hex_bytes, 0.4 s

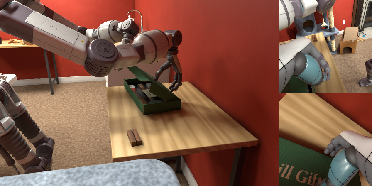R 140 401 1118, -54 83 -9, 83 55 11, 90, tips 22 4 152, 30 111 154, 6 117 155. L -129 316 1157, -37 93 -7, -21 -1 98, 0, tips 21 -50 153, 30 -65 155, 5 -63 154. Base. Camera 502, 0 38 92, 100 1 0

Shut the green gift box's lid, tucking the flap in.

88A7ED7ED75671165C41F7FA80680E8008008007F16C68067B67AA7D6853800726FF4800800800800800800800800800800800800
